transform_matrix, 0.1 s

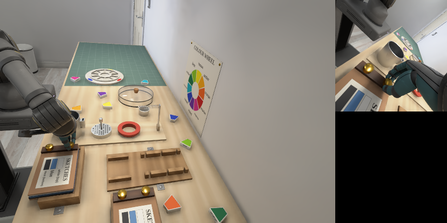R 317 -349 875, 0 0 -100, 12 99 0, 14, tips 13 26 104, 20 53 105, 6 52 105. Base. Camera 437 -879 1350, 29 79 -54, 95 -27 13
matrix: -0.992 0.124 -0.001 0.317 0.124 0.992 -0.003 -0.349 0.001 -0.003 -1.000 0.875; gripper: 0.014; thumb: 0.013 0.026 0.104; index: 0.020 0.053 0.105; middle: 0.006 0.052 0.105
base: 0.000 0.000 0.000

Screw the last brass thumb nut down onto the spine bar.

matrix: -0.668 0.744 -0.002 0.317 0.744 0.668 -0.001 -0.348 0.001 -0.002 -1.000 0.875; gripper: 0.000; thumb: 0.014 0.041 0.099; index: 0.019 0.046 0.103; middle: 0.005 0.045 0.102
